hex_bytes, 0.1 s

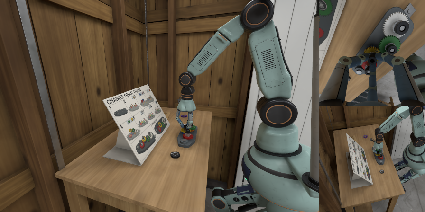R 138 338 744, 0 100 0, 97 0 -23, 17, tips 0 -16 146, 15 9 146, -13 10 146. Base. Camera 404, -1 29 96, 100 2 0

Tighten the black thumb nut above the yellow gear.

80680D7F6800800800F8C8007CC80D84180E80D7CD82780D800800800
